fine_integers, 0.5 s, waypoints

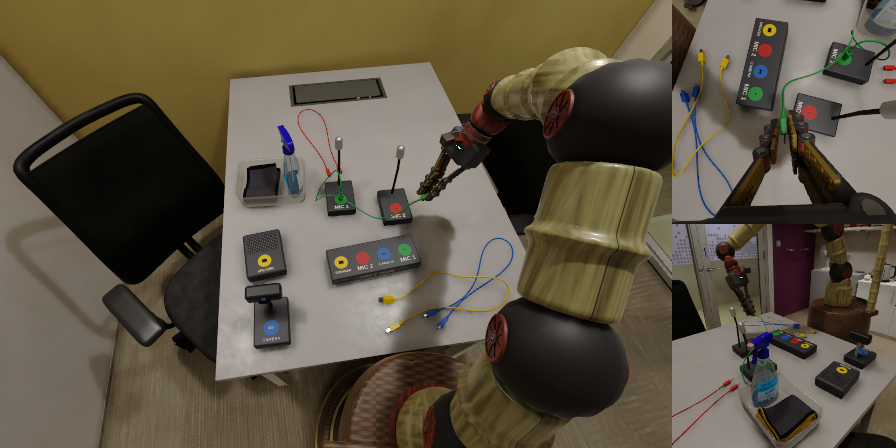R 583 -26 172, -20 37 -91, 88 47 -1, 12. Base. Head 3 58. Camera 47 194 857, 52 3 -85, 5 -100 0
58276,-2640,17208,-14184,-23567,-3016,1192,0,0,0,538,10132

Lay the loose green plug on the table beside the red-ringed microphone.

57059,-8648,8226,-19430,-20075,-4190,0,58,-37,0,513,10132
